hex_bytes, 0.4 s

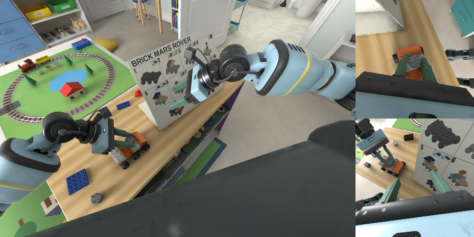R -12 356 336, -73 68 8, 12 1 99, 73. L -176 474 232, 62 76 19, 29 0 -96, 31. Base. Camera 545, 0 82 57, 100 0 0

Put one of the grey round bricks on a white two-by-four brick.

8008008008008008005537917FF8827FA7D4825FFF800800800
